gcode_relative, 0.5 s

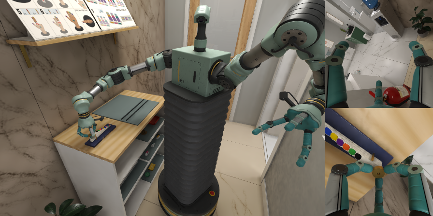R 616 -308 60, 1 0 -100, 80 60 1, 26, tips 0 -24 132, 17 11 133, -16 10 132. L 250 524 392, 90 -13 -41, -26 -92 -30, 142, tips 0 82 147, 71 -41 147, -71 -41 147. Base. Camera 761 600 732, -53 -68 -51, -78 63 -1

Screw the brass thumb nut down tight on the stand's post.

T1 G91 G1 X-0.2 Y-0.3 Z1.2 A0.0 B0.0 C57.7 S34.2
T1 M100 (index) 4.4 3.4 0.6
T1 M100 (middle) -3.0 1.3 0.6
T2 G91 G1 X-0.1 Y-0.2 Z0.1
